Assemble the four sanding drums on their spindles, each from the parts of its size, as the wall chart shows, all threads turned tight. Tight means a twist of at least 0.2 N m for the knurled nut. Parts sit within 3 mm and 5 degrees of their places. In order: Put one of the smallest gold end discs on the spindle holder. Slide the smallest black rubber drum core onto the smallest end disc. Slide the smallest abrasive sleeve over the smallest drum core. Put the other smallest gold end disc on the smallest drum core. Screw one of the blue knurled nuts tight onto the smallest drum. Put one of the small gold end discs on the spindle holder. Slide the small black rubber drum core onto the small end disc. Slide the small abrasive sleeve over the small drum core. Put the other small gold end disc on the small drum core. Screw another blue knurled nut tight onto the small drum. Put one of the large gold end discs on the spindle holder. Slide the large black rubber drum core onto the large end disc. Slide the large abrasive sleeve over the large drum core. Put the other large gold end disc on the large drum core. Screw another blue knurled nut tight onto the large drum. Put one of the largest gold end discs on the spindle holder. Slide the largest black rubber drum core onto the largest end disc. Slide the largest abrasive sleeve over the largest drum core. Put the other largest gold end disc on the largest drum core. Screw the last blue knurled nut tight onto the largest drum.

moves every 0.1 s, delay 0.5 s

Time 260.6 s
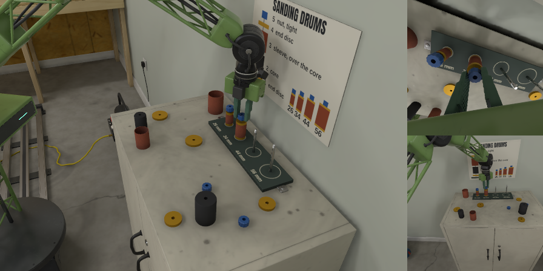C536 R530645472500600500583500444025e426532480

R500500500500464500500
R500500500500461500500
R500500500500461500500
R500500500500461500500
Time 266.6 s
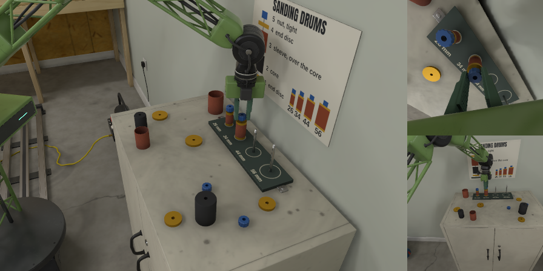C536 R530645472500600500599500488025e426532480

hold
hold
R500500500500483500510
R500500500500466500507
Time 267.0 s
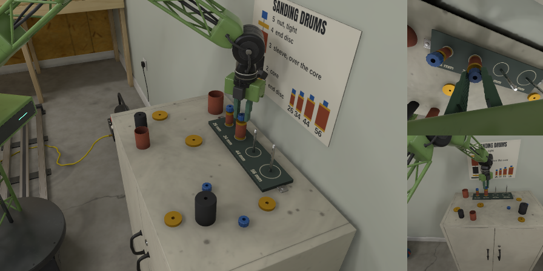C536 R530645472500600500583500444025e426532480

R500500500500461500500
R500500500500461500500
R500500500500461500500
R500500500500461500500
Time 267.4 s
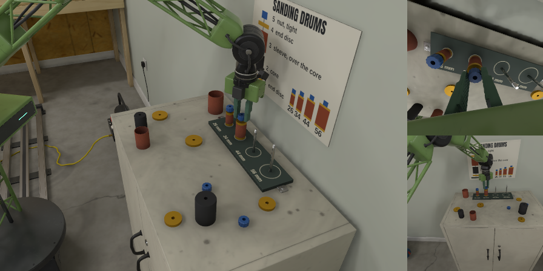C536 R530645472500600500588500453028e426532480

R500500500500461500500
R500500500500462500500
R500500500500462500500
R500500500500461500500
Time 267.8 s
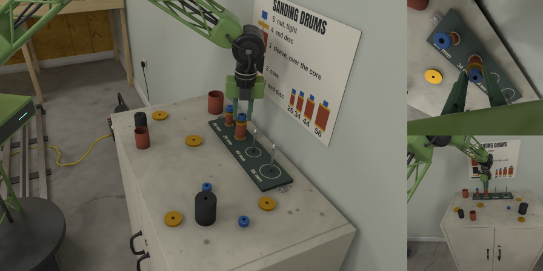C536 R530645472500600500599500511032e426532480

R500500500500461500500
R500500500500461500500
R500500500500461500500
R500500500500461500500
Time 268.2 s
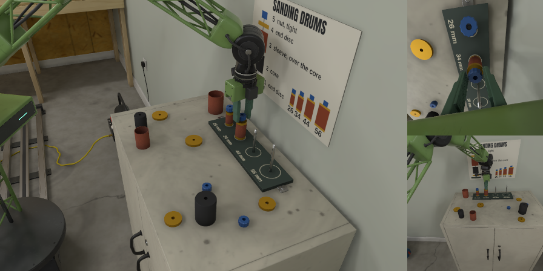C536 R530645472500600500576500565032e426532480

R500500500500461500500
R500500500500461500500
R500500500500462500500
R500500500500462500500
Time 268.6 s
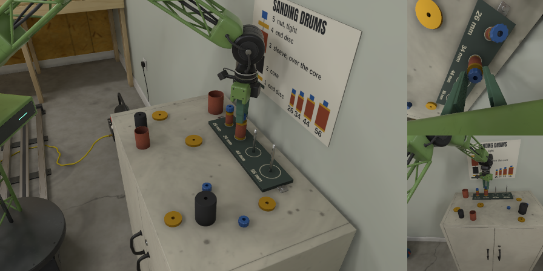C536 R530645472500600500525500597032e426532480

R500500500500461500500
R500500500499461500500
R500500500499461500500
R500500500500461500500
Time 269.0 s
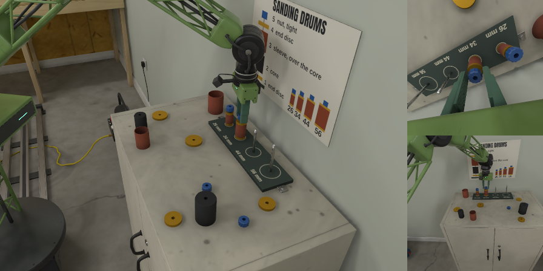C536 R530645472500600500466500594032e426532480

R500500500500461500500
R500500500500461500500
R500500500500461500500
R500500500500462500500
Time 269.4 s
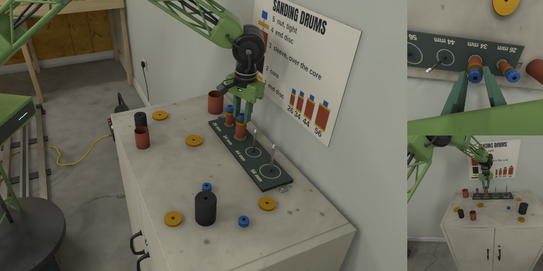C536 R530645472500600500418500558032e426532480

R500500500500462500500
R500500500500461500500
R500500500500461500500
R500500500500474500484
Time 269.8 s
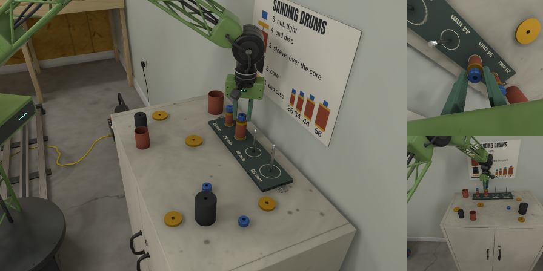C536 R530645472500600500400500501032e426532480

R500500500500504500500
R500500500500529500500
R500500500500539500500
R500500500500540500500
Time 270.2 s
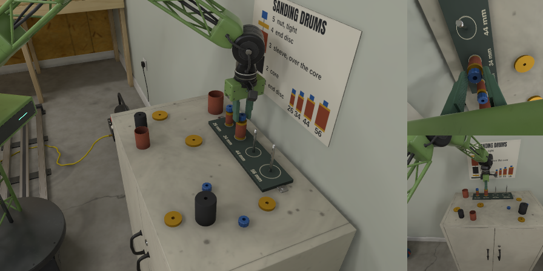C536 R530645472500600500417500444032e426532480

R500500500500539500500
R500500500500539500500
R500500500500539500500
R500500500500539500500
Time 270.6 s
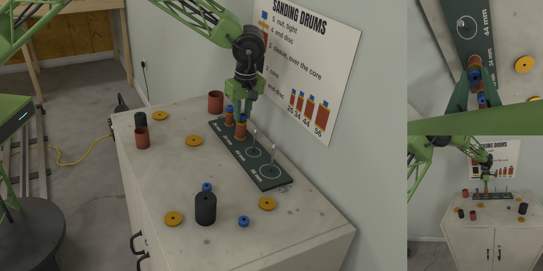C536 R530645472500600500404500471025e426532480

R500500500500539500500
R500500500500539500500
R500500500500539500500
R500500500500539500500
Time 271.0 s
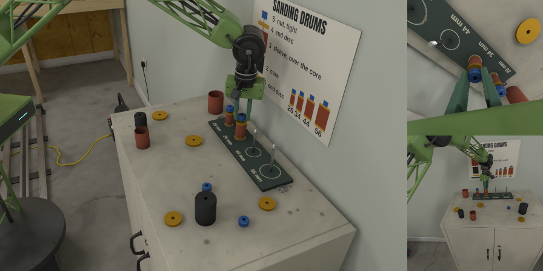C536 R530645472500600500405500530025e426532480

R500500500500538500500
R500500500500538500500
R500500500500539500500
R500500500500539500500
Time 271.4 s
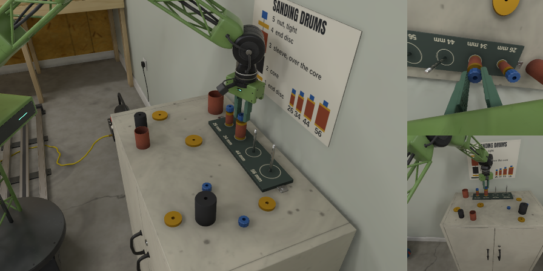C536 R530645472500600500439500579025e426532480

R500500500500539500500
R500500500500539500500
R500500500500539500500
R500500500500539500500
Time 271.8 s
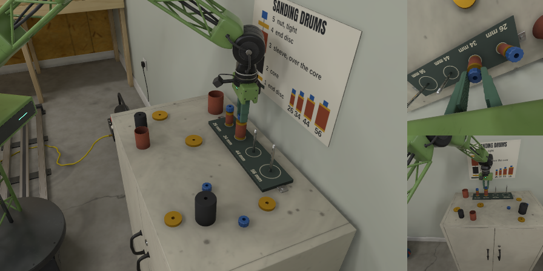C536 R530645472500600500494500600025e426532480

R500500500500539500500
R500500500500539500500
R500500500500539500500
R500500500500539500500
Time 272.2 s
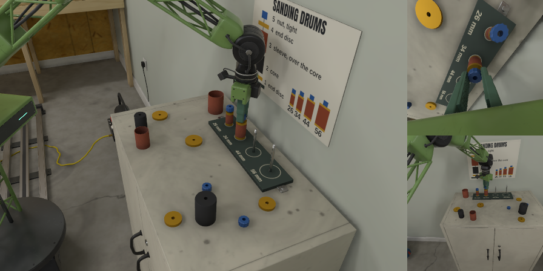C536 R530645472500600500552500585025e426532480

R500500500500539500500
R500500500500539500500
R500500500500539500500
R500500500500539500500
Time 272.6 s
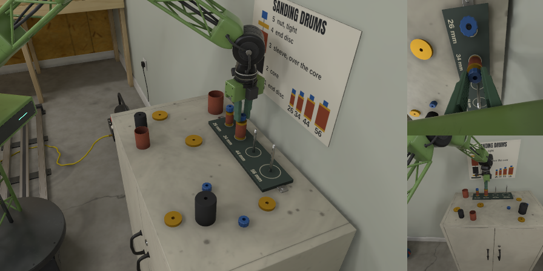C536 R530645472500600500591500540025e426532480

R500500500500538500500
R500500500500528500500
R500500500500512500500
R500500500500503500500
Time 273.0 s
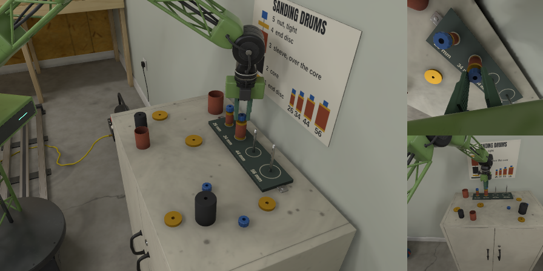C536 R530645472500600500598500481025e426532480

hold
R500500500500500500510
R500500500500489500507
R500500500500473500500
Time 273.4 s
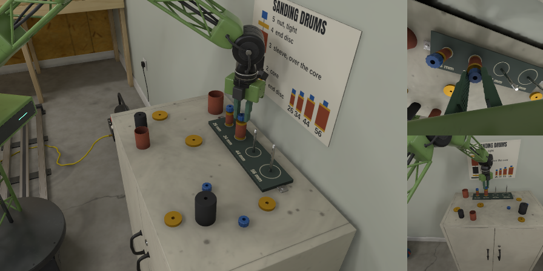C536 R530645472500600500583500444025e426532480

R500500500500464500500
R500500500500461500500
R500500500500461500500
R500500500500461500500
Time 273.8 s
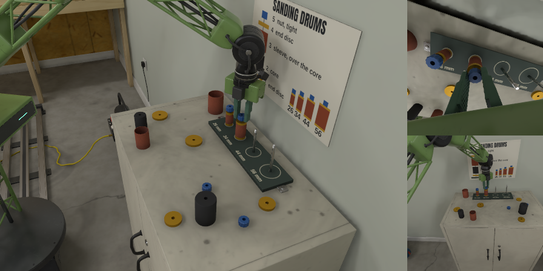C536 R530645472500600500586500449032e426532480

R500500500500461500500
R500500500500461500500
R500500500500461500500
R500500500500462500500
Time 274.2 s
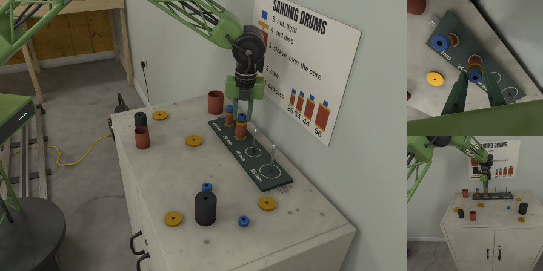C536 R530645472500600500600500505032e426532480

R500500500500462500500
R500500500500461500500
R500500500500461500500
R500500500500461500500
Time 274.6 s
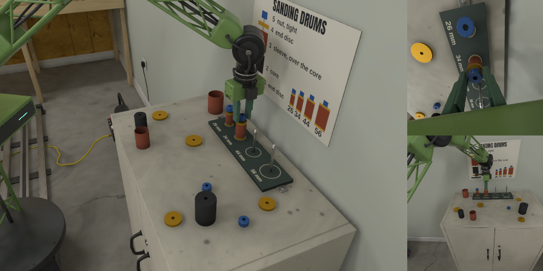C536 R530645472500600500579500561032e426532480

R500500500500461500500
R500500500500461500500
R500500500500461500500
R500500500500461500500
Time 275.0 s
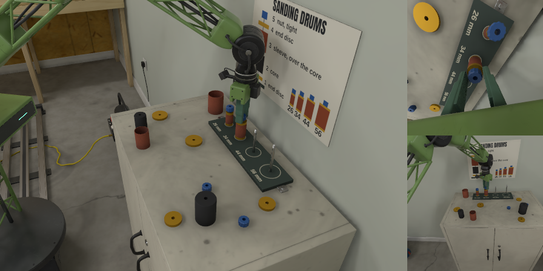C536 R530645472500600500531500595032e426532480

R500500500500462500500
R500500500500462500500
R500500500500461500500
R500500500500461500500
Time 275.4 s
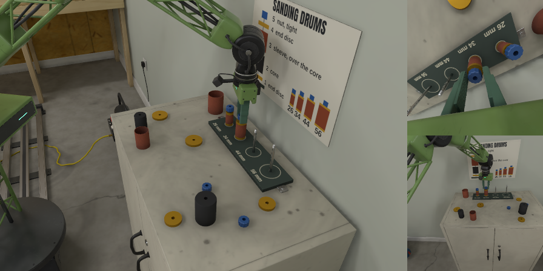C536 R530645472500600500471500596032e426532480

R500500500500461500500
R500500500500461500500
R500500500500461500500
R500500500500461500500
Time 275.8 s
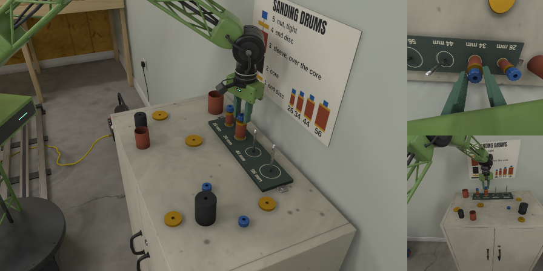C536 R530645472500600500422500563032e426532480

R500500500500462500500
R500500500500462500500
R500500500500461499500
R500500500500464499484
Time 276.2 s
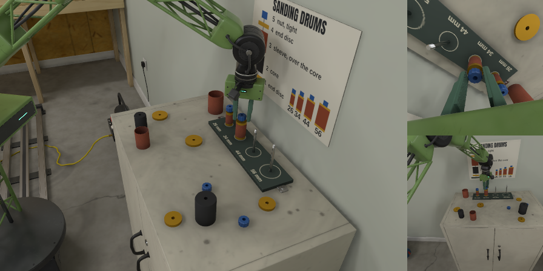C536 R530645472500600500400500507032e426532480

R500499500500491500500
R500500500500523500500
R500500500500537500500
R500500500500539500500
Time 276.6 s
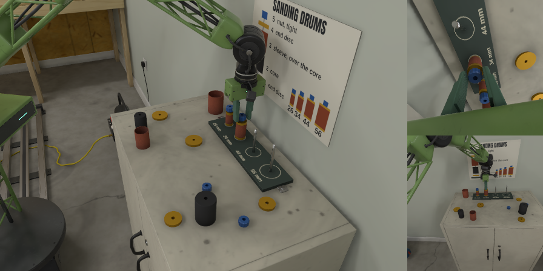C536 R530645472500600500414500449032e426532480

R500500500500540500500
R500500500500540500500
R500500500500539500500
R500500500500539500500
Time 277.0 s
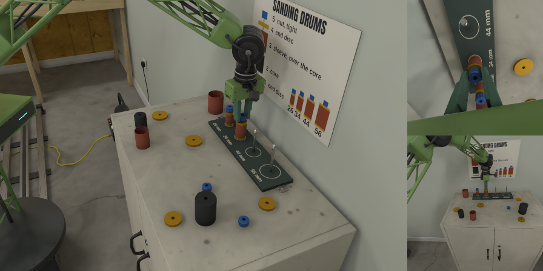C536 R530645472500600500406500465025e426532480

R500500500500539500500
R500500500500539500500
R500500500500539500500
R500500500500538500500
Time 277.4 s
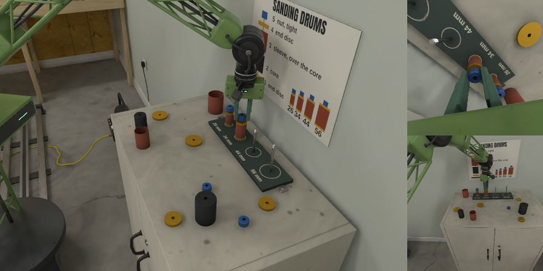C536 R530645472500600500403500525025e426532480

R500500500500538500500
R500500500500539500500
R500500500500539500500
R500500500500539500500
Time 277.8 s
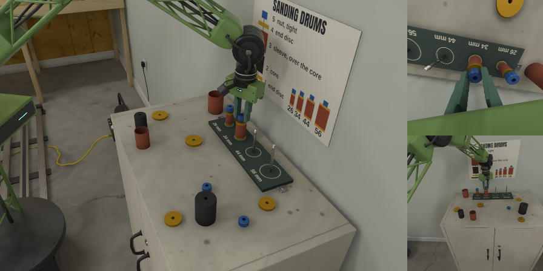C536 R530645472500600500435500576025e426532480

R500500500500539500500
R500500500500539500500
R500500500500539500500
R500500500500539500500
